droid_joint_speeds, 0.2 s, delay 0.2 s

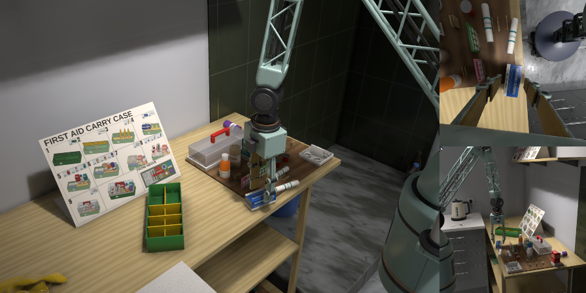R joints -26 37 135 -1 8 -49, 508 233 69, 0 0 -100, -97 24 0, 69. Torso joints 165. Camera -123 1015 847, 62 -58 -52, -69 -73 0

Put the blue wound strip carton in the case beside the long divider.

[0.00, 0.00, 0.00, 0.00, 0.00, 0.00, 0.76, 0.000]
